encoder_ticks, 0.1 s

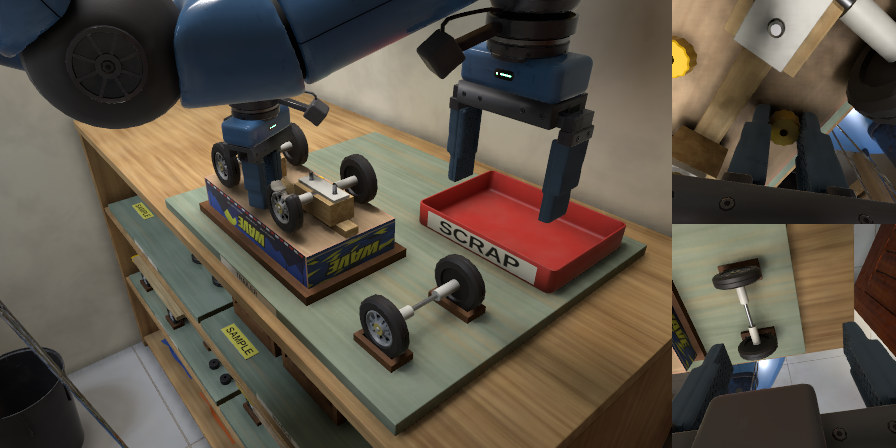R joints 15 25 84 0 -109 -17, 562 -346 1025, 0 0 -100, 4 -100 0, 94. L joints -29 16 75 0 -91 146, 477 -5 900, 0 0 -100, -89 -46 0, 25. Torso joints 831. Base. Camera 190 -614 1248, 48 71 -52, 82 -57 -3
2221,2333,3001,2050,809,1852,94,1717,2229,2901,2047,1014,3712,25,831,0,0,2048

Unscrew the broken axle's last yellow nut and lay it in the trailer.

2221,2333,3000,2051,809,1852,94,1716,2232,2889,2047,1023,3712,19,831,0,0,2048
